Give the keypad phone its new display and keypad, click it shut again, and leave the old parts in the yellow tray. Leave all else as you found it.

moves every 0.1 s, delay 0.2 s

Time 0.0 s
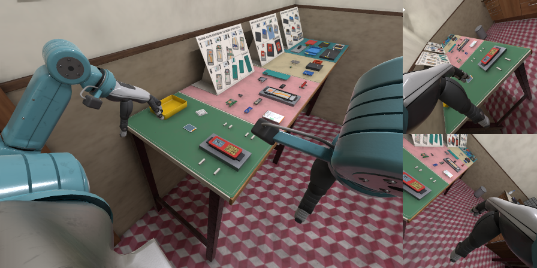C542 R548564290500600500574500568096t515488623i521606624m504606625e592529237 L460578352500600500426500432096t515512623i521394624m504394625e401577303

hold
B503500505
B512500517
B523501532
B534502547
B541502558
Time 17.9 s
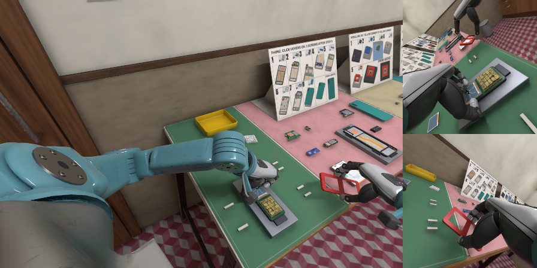C542 R597606320482591537518466592045t515517624i521576625m504577625e609543214 L541615321502600496411500455023t516480607i517428607m506456568e451592325

L501499500
L501497500
L501494500t500494498m500499498
L500490501
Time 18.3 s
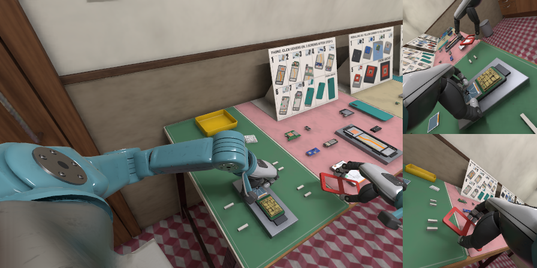C542 R597606320482591537518466592045t515517624i521576625m504577625e609543214 L541615321502600496411500455023t517480607i517428608m506456565e451592325

L498486502
L492486508499499500500
L484488517497500499500
L475494526496500498500
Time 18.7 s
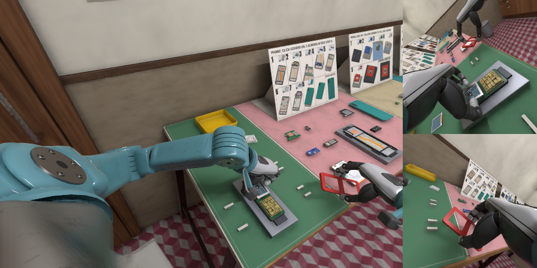C542 R597606320482591537518466592045t515517624i521576625m504577625e609543214 L541611321503600496411500455023t517480607i517428608m506455563e452591326

L469503533495500497500
L469515533495500497500
L474524528496500498500
L481527520497500499500
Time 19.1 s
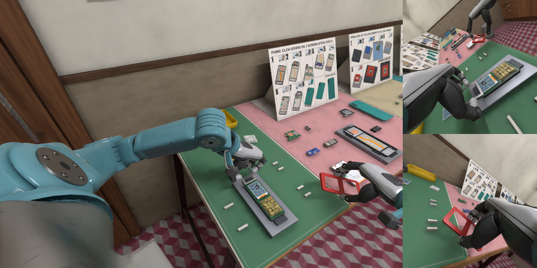C542 R597606320482591537518466592045t515517624i521576625m504577625e609543214 L532609331505599490411500455023t517479607i517428608m506455563e439585329

L489525512498500499500
L494518506
L498510502
hold
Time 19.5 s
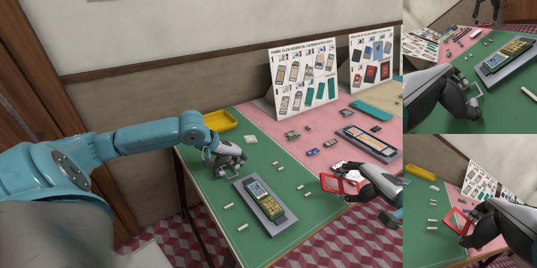C542 R597606320482591537518466592045t515517624i521576625m504577625e609543214 L523619340508599485411500455023t517479607i517428608m506455563e426581326

hold
hold
Lt500498499i500503499
L500500500t500501500i500501500
L500499500i500499500
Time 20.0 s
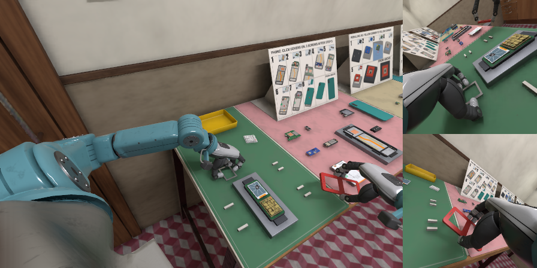C542 R597606320482591537518466592045t515517624i521576625m504577625e609543214 L523621340508599485411501455023t517479607i517427608m506455563e426581326

L500498500t500502500i500498500
L500496500t500503500i500496500m500500501
L500494500t500501500i500498500m500501505
L503489497m500500506
L507485493501500501500m500500506
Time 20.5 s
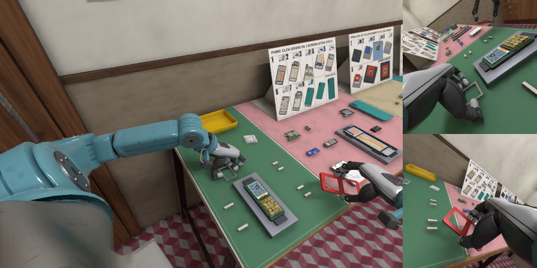C542 R597606320482591537518466592045t515517624i521576625m504577625e609543214 L523620340508599485411500455027t517482607i517425608m506455564e426581326

L514481485503500502500m500500506
L520479478504500502500m500501505
L527481472505500502500
L530487469505500503500
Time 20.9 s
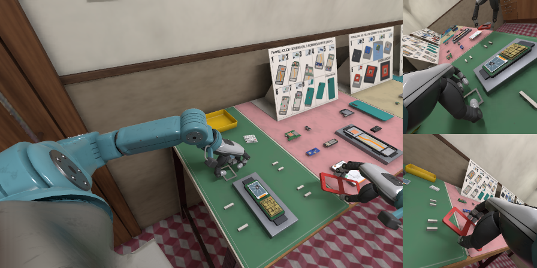C542 R597606320482591537518466592045t514517624i521576625m504577625e609543214 L527613336506599488411500455026t517482607i517425608m506456572e433583328

L528495471505500503500
L523501475504500502500
L515503483503500501500
L508504492
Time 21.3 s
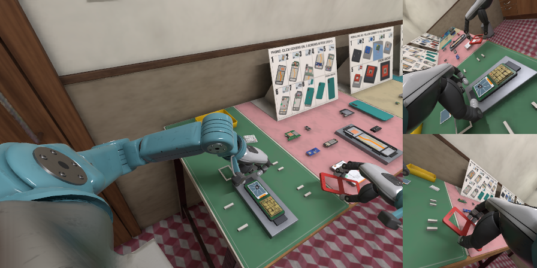C542 R597606320482591537518467592045t514517624i521576625m504577625e609543214 L537609325503600495411500455026t517482607i517425608m506457574e447589328

L503503497
hold
hold
hold
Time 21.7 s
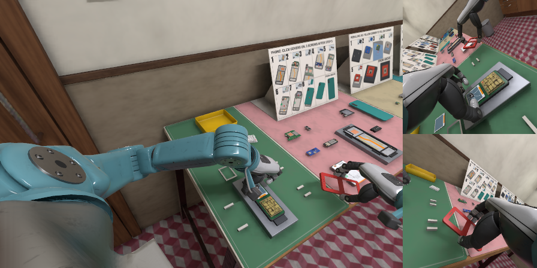C542 R597606320482591537518466592045t514517624i521576625m504577625e609543214 L542610320502600497411500455026t517482607i517425608m506457574e454591326

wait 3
Rt499517497i501489499 L500504501
L500508501
L499510500
L499511500499500501500t500497500i500503500
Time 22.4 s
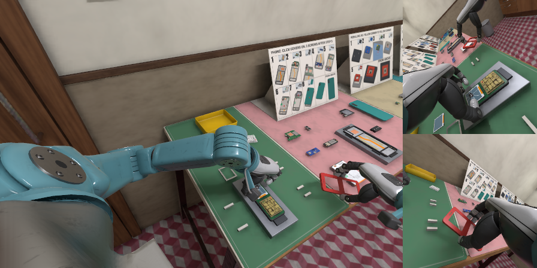C542 R597606320482591537518466592045t514517624i521576625m504577625e609543214 L542611321502600497411500455026t517482607i517425608m506457574e453591326

Rt502517497i499489498 L500508500t500495500i500505500
L501505500500500500500i500505500
L500502500i500505500
Lt500503500i501505500
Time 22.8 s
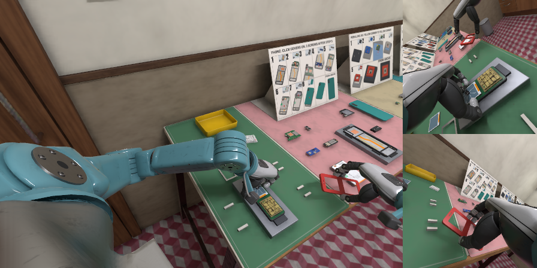C542 R597606320482591537518466592045t513517624i521576626m504577625e609543214 L542615321501600497411500455020t517478607i517429608m506457574e452593325

Li501505500
Lt500500499i500502499
Rt503518497 Lt500496499i500502499m500500498
Li500502499m500500497
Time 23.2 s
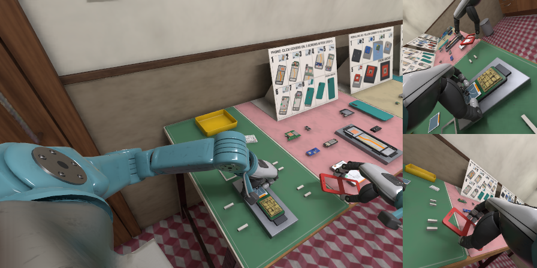C542 R597606320482591537518466592045t513517624i521576626m504577625e609543214 L542615321502600497411500455020t517480607i518433608m506457574e452593325

Li500504499m500500497
Lt500497499m500500497
Lt500497499i501506499m500500497
Li501506498m500500497
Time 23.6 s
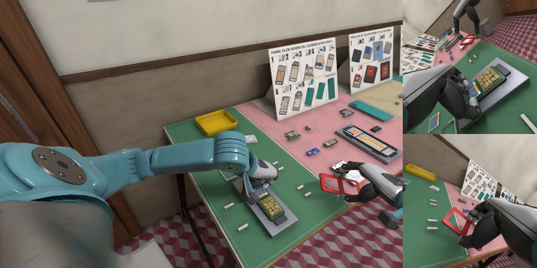C542 R597606320482591537518466592045t514517624i521576626m504577625e609543214 L541615321501600497411500455019t517478607i517431607m506457570e452593325

hold
L500501500m500500497
L500500500
L500498500m500500497
L500494500
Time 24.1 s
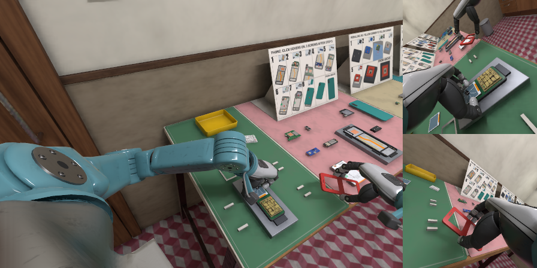C542 R597606320482591537518466592045t514517624i521576626m504577625e609543214 L541615321501600497411500455018t517478607i517431608m506457566e452592325

L500489502
L499485504m500499499
L496484514501500501500
L492486528503500501500
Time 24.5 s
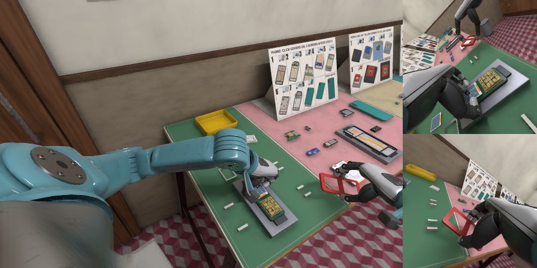C542 R597606320482591537518466592045t514517624i521576626m504577625e609543214 L541612321501600497411500455018t517478607i517431608m506457564e453591327

L488491540504500502500
L485496548504500502500
L485499553504499502500
L484500554505499502500
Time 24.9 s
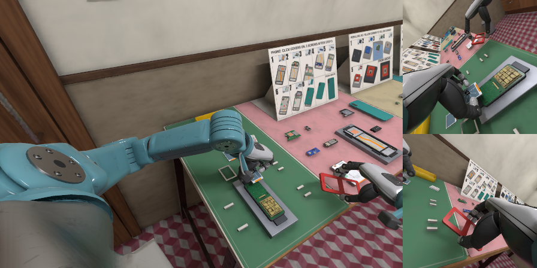C542 R597606320482591537518466592045t514517624i521576626m504577625e609543214 L538607332500600500411500455019t517478607i517431608m506456563e450587330

L484499553505500502500
L484500553505500502500
L485500553505500502500
L485500553505500503500
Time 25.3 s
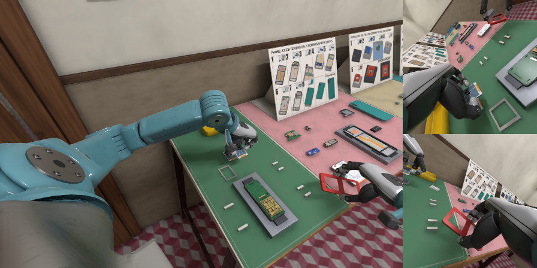C542 R597606320482591537518466592045t514517624i521576626m504577625e609543214 L531607354496600506411500454019t517478607i517431608m506456563e442580334

L484500553505500503500
L484500553505499502500
L484501553505499502500
L484503552505500502500
